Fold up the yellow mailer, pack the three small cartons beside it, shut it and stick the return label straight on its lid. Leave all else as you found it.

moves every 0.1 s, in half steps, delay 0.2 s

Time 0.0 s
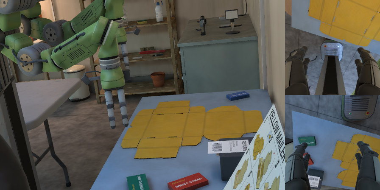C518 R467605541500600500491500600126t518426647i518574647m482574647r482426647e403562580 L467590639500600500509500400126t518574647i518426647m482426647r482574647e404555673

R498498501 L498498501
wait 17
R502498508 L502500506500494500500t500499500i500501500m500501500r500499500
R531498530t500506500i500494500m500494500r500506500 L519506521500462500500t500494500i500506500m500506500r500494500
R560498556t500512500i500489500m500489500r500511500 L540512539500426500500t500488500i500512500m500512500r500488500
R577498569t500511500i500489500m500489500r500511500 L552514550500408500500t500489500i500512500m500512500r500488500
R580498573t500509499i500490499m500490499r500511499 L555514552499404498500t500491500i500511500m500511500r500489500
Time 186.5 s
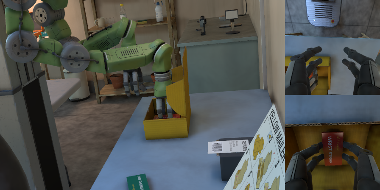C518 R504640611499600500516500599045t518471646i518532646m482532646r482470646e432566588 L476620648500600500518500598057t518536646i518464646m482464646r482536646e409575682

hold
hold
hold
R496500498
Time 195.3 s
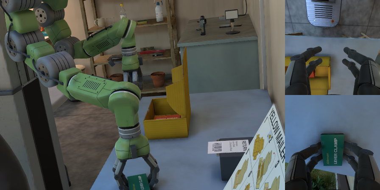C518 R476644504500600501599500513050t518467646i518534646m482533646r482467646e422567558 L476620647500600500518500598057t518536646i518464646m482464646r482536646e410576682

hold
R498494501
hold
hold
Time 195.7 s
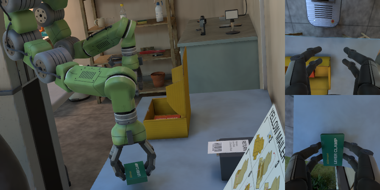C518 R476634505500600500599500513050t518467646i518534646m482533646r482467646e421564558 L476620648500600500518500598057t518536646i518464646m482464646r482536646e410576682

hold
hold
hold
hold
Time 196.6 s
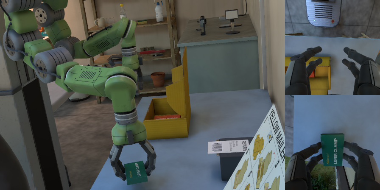C518 R475634504500600500599500513050t518467646i518534646m482533646r482467646e421564558 L476620647500600500518500598057t518536646i518464646m482464646r482536646e409576682

hold
hold
R508490546500480500500 L515502507494500502500t500505500i500495500m500495500r500505500
R516482592500458500500 L528504512488500501500t500511500i500489500m500489500r500511500
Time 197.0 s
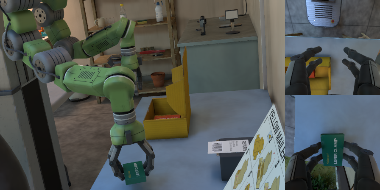C518 R475634504500600500599500513050t518467646i518534646m482533646r482467646e421564558 L475620647500600500518500598057t518536646i518464646m482464646r482536646e409576682

R520476614500448500500 L535506514484500502500t500515500i500484500m500484500r500516500
R521476615500448500500 L535506514484500502500t500517500i500482500m500483500r500518500
R522478614500448500500 L536504513484498502500m500488500
R523480611500448500500 L536504513487498502500
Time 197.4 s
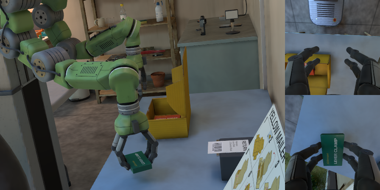C518 R479631522500600500592500540050t518467646i518534646m482533646r482467646e415564569 L481621649498600492518508598081t518549647i518452647m482451647r482548647e412577679

R522478610503448500500 L535504512487500502500i500498500r500502500
R520478611503446500500 L537506510486500500500
R521478613503446500500 L535506512486498500500
R521478613503448500500 L535506512484498502500
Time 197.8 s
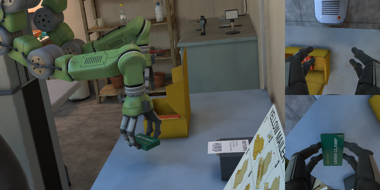C518 R483626545500600499571500571050t518467646i518534646m482533646r482467646e411563575 L489622651496598481517519597100t518558647i518442647m482443647r482558647e418578676

R521478613503448500500 L535504512484500502500
R521480613502448499500 L535504512487500502500
R523482614500452500500 L535504512487498502500
R525484610501460502500 L535506512486498500500
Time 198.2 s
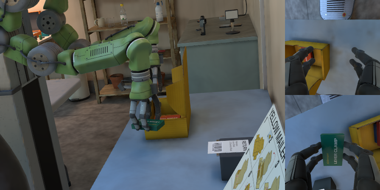C518 R489622571500600499535501594050t518467646i518534646m482533646r482467646e412562578 L498624653494595469516531594100t518558647i518442647m482443647r482558647e426578676

R530488611503476500500 L535506512486500500500
R532496610 L534510510487500502500
R537512604 L532528500491500501500
R543530595 L526548489
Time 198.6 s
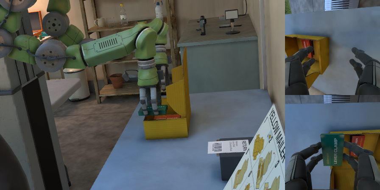C518 R495620594500600499516501599050t518467646i518534646m482533646r482467646e419560582 L506625655493591459515541590100t518558647i518442647m482443647r482558647e434578677

R541558571 L516544488
R535576546 L505530494
R520566520 L499520498
R505542507 L494522499502498499500
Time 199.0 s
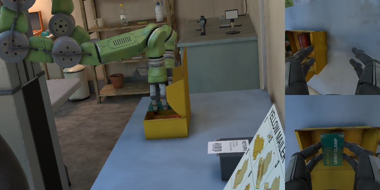C518 R502629609499600499516501599050t518467646i518534646m482533646r482467646e430562588 L510633654492590458515543589100t518558647i518442647m482442646r482558647e438581677

R499520498 L493520497
Li500506502m500505502
Li500507502m500507502
Li500509502m500508502
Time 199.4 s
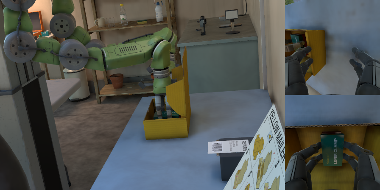C518 R504637611500600500516500599050t518467646i518534646m482533646r482467646e431564589 L510635654493589455515545588105t518558647i518437645m482437645r482558647e438581677

Li500510503m500510503
Li500511503
Rt500512497i500482496m500482496r500518496 Li500512503m500511503
Rt500504499i500494499m500494499r500506499 Li500512503m500512502
Rt500499500i500501500m500501500r500499500 Li500513503m500512502
R500498497t500499500i500501500m500501500r500499500 Li500514503m500513502
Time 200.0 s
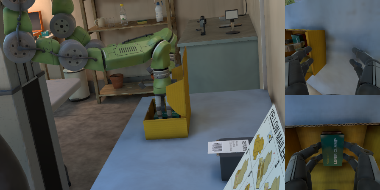C518 R504637611500600500517500599053t518466646i518535646m482535646r482466646e431564589 L510634654493589455515546587104t518558646i518438646m482438646r482558647e438581677

Rt500498500i500501500m500501500r500498500 Li500514503m500513502
R499496498t500498500i500502500m500502500r500498500 Li500515503m500514502
R499492498t500495500i500505500m500505500r500495500 Lm500514502
R494468499t500495500 Li500516502m500514502
R489444498i500503500m500503500 Lm500515502
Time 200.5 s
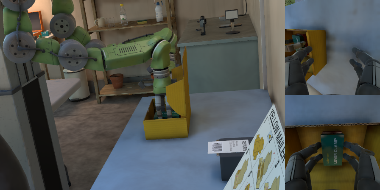C518 R504636611500600500517500599058t518463646i518538647m482537646r482463646e431564588 L510634654493589454515546587103t518558647i518439646m482439646r482558647e438581677

R486430498 Li500517502
R485434496e488484497 Lm500515502
R490458497 Lm500515502
Li500517502m500515502
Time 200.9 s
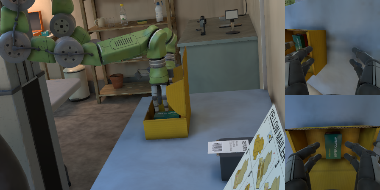C518 R501623610501600500517500599064t518460646i518540646m482540646r482460646e427561588 L510634654493589454515546587102t518558647i518440646m482440646r482558647e438581677

Lm500516502
Li500518503
hold
hold
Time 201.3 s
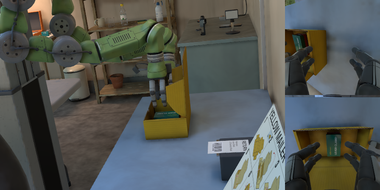C518 R501621610500600500517500599064t518460646i518540646m482540646r482460646e427560588 L510634654493589454515546587102t518558647i518440646m482441646r482558647e438581677

Li500519502m500517502
hold
R503500500 Li500519502
R504500499 Li500519502
hold
Li500520502m500517502
hold
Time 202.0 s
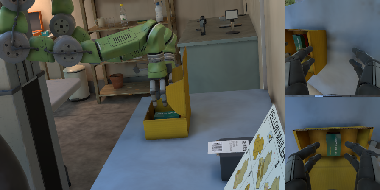C518 R501621610500600500517500599064t518460646i518540646m482540646r482460646e428560588 L510634654493589454515546587101t518558647i518441646m482441647r482558647e438581677

R499498498500504500500t500503500i500497500m500497500r500503500
R497478492502524496500t500508500i500492500m500492500r500508500
R495458486503546490500t500512500i500488500m500488500r500512500 Li500521502
R494446482505558489500t500512500i500488500m500488500r500512500e469498488 Lm500518502e492502496
R494446482505562489500t500511500i500488500m500488500r500512500e473506490
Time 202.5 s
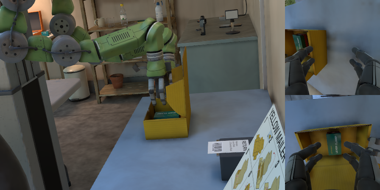C518 R500615608505600501538497593047t518469646i518532647m482531647r482469646e425559586 L510634654493588454515547587101t518558647i518441646m482441647r482558647e438581677

R494446482505562489500t500505500i500495500m500495500r500504500e477510492 Le492504496
R496446483505562489500t500505499i500493498m500493498r500507498e481510494 Le492502496
R496448483505562489500t500501500i500498500m500498500r500501500 Li500521502m500517501
R497448485505562489500t500504500i500496500m500496500r500504500
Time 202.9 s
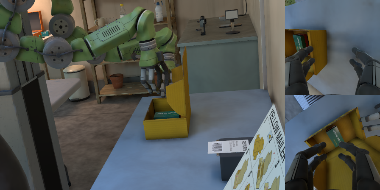C518 R499605605513599501570490571031t518477646i518524646m482523646r482476646e419561585 L510634654493589454515547587101t518558647i518442647m482442647r482558647e438581677

R502446486505560489500t500503501i500497501
R515440490506560491500t500502499i500497499m500497499
R538432498507556490500t500508497i500487496m500487496r500512496
R561424506509552489500t500501500i500498500m500498500r500501500e525480507 Le492514496
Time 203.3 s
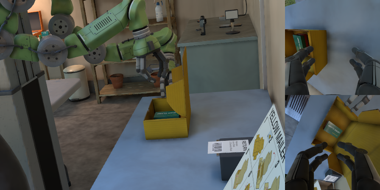C518 R500593602521598498592481533023t518481646i518520646m482520646r482480646e417556584 L510634654493589454515546587100t518558647i518442647m482443647r482558647e438580677

R571420510511550487500t500506499i500492498m500492498r500508498 Lm500516501
R577424511512548489500t500496502i500506502m500506502r500495502
R585448506509536491500m500505502
R586478497506524491500i500506502r500495502 Lm500515501
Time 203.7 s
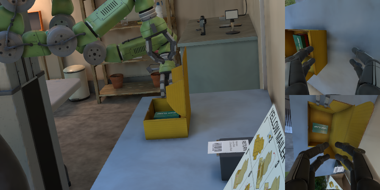C518 R514577603528596496596472496012t518485645i518513645m482513644r482486645e429548587 L510634654493588454515547587100t518558647i518442647m482443647r482558647e438581677

R558508495503514493500
R523528498500504493500
R500538500500500493500
R496536501 Li500521501
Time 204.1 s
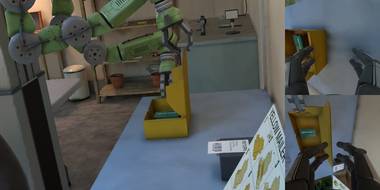C518 R526577603532595494593468484022t518481647i518519646m482519647r482481647e438546589 L510634654493588454516547587101t518558647i518442647m482442646r482558647e438581677

R497524500499500496500
Lm500515502
hold
hold
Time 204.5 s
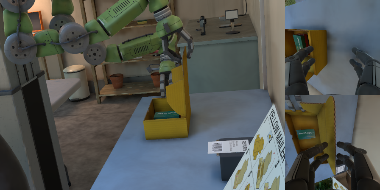C518 R525581603534594494592465484022t518481647i518519646m482519647r482481647e435550588 L510634654493588454515547587100t518558647i518442646m482443646r482558647e438582677

Rt500505500i500495500m500495500r500505500
hold
Rt500505500i500495500m500495500r500505500
Rt500505500i500495500m500495500r500505500 Lm500514502
Rt500505500i500495500m500495500r500505500
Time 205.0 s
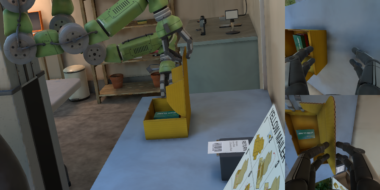C518 R525581603534594494592465484012t518486647i518514647m482514647r482486647e435550588 L510634654493588454515547587100t518558647i518442646m482442647r482558647e438582677

Rt500505500i500495500m500495500r500505500 Li500521502
Rt500505500i500495500m500494500r500505500
Rt500505500i500495500m500494500r500505500
R500502500497500490500t500500499i500499500m500499500r500506500
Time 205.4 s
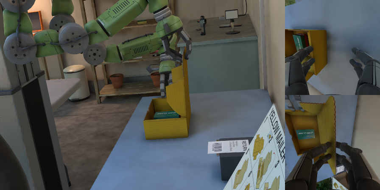C518 R525581603534594494593465484003t518491647i518510647m482509647r482490647e435550588 L510634654493588454515547587100t518558647i518442646m482442647r482558647e438582677

R498506501494500467500t500507496i500490495m500489494r500510495
R494508502493500449500t500514492i500480489m500479488r500518489
R493508500491500440500t500518491i500473484m500472483r500525485
R491508501490500438500
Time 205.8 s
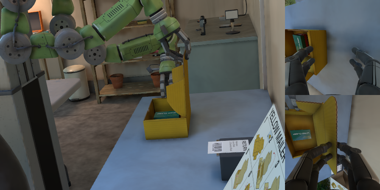C518 R525582603552585491584447486000t518493646i518509647m482509647r482492646e425558587 L510634654493588454515547587101t518558647i518441646m482442647r482558647e438582677

R487508502487500438500t500515492
R487508502489500439500m500473484
R493508500489500444500r500525486
R497510500492498447500 Li500522502
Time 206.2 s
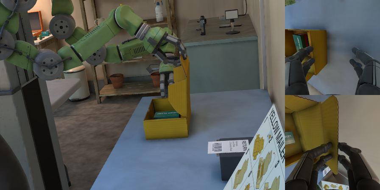C518 R523583604581556486556417491000t518494645i518509647m482509647r482492646e405571582 L510634654493588454515547587101t518558647i518442647m482442647r482558647e438582677

R502512499492498451500
R502512499494498460500e471544484 Le492502496
R500514500
R497516500t500513494m500471483r500525487
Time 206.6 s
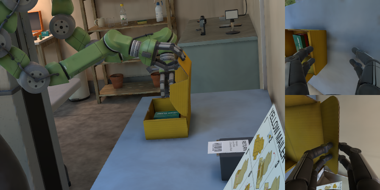C518 R522585604595528484528404495000t518495645i518510647m482510648r482492646e396579577 L510634654493589454515546587100t518558647i518442647m482442647r482558647e438581677

R496524501i500472483
R496532501i500471483m500470482
R493538500 Lm500513501
R493542500i500473485m500472484r500521489 Li500521501
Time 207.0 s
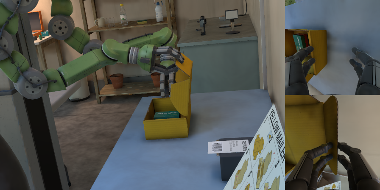C518 R521588604596524484524403496000t518494645i518508646m482508646r482494645e395581576 L510634654494589454515546587100t518558647i518442647m482443647r482558647e438581677

R497546500
R504548499t500515492i500476486m500475485r500522487
R509548499 Lm500512501
R509538499t500517491i500478488m500477487r500524486
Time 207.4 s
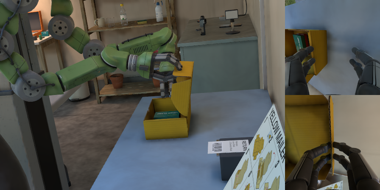C518 R519595604596523484523403496000t518493646i518506645m482506645r482493646e393582576 L510634653493589454515546587100t518558647i518443647m482443647r482558647e438581677

R504530499
Lm500511501
R502522499
Li500520502
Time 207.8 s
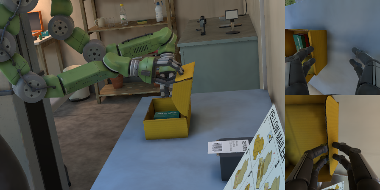C518 R520597604596521484521402496000t518492647i518506645m482507645r482492647e394583576 L510634653494589454515546587099t518558647i518443647m482443647r482558647e438581677

Lm500510502
hold
hold
hold
Rr500526484
